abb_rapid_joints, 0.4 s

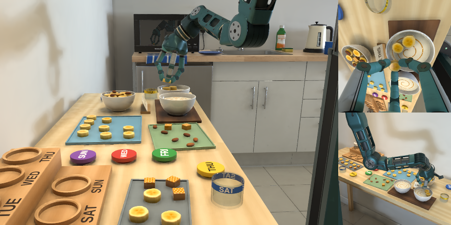R joints 49 12 95 39 -75 147, 431 -240 929, 19 22 -96, -97 19 -15, 23, tips 0 -20 152, 17 10 152, -18 10 152. Torso joints 790. Base. Camera 104 850 1109, 27 -93 -26, -96 -28 0
MoveAbsJ [49.2,12.0,94.7,39.2,-74.7,146.7], vmax, fine, tool0;
g_MoveTo 22.9;
Set_thumb [0.0,-19.6,152.2];
Set_index [16.7,9.6,152.1];
Set_middle [-17.6,10.2,151.7];
Set_torso [790.2];
Set_base [0.0,0.0,0.0];

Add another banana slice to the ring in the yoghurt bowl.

MoveAbsJ [48.8,11.7,92.7,39.2,-72.8,145.3], vmax, fine, tool0;
g_MoveTo 8.3;
Set_thumb [0.0,-16.3,150.8];
Set_index [12.0,6.8,150.2];
Set_middle [-13.7,7.8,150.6];
Set_base [-0.1,0.0,0.0];
